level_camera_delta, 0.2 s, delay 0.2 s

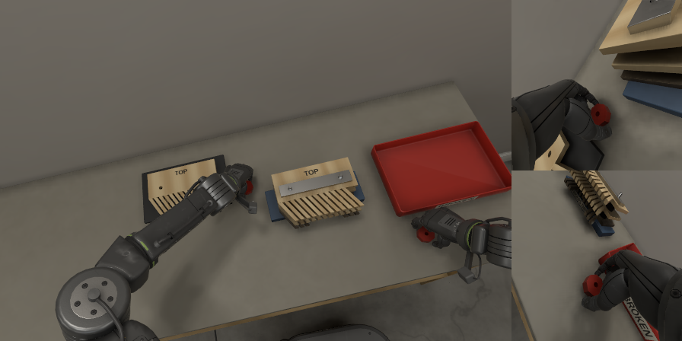R 308 796 194, 1 100 0, -62 0 78, 28, tips 12 11 105, 13 67 106, 5 37 62, -9 34 55, -18 33 50. L -116 796 334, 0 100 -1, -30 -1 -95, 28, tips 12 -11 105, 13 -67 106, 5 -36 62, -8 -34 56, -18 -33 49. Base. Camera 814, -10 90 43, 99 11 0

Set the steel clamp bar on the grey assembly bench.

R500452501t500500500i500500500m500500500r500500499l501500499 L500451500500500500501t500500500i500500500m500500500r500500500l500500500 B500500500
